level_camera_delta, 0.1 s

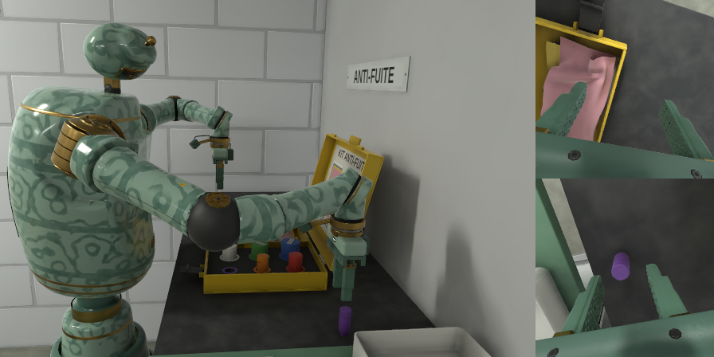R 164 405 773, -1 100 -1, -13 1 99, 47. L -154 323 1335, 0 100 0, -16 0 99, 80. Base. Camera 1328, 1 22 97, 100 -2 0

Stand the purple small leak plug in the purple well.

R510517491500500499500 L500500500 B500500500
